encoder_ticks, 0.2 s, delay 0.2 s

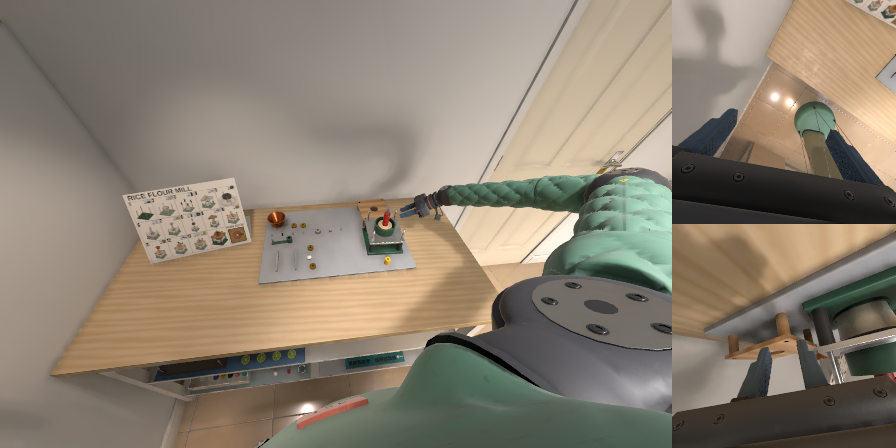R joints 58 78 -94 77 -19 40 -103, 709 -679 90, 49 60 -63, -78 63 0, 32. L joints -2 113 14 112 115 -92 25, 588 554 634, 0 0 -100, 0 -100 0, 110. Torso joints 910. Base. Head -26 45. Camera 133 -37 812, 63 -31 -71, -44 -90 0
2707,2933,980,2928,1833,2507,878,32,2025,3329,2206,3320,3357,1006,2336,110,910,0,0,2048,1750,2556

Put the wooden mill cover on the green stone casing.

2678,2890,990,2896,1851,2491,855,32,2024,3329,2206,3319,3358,1007,2336,110,910,0,0,2048,1751,2556
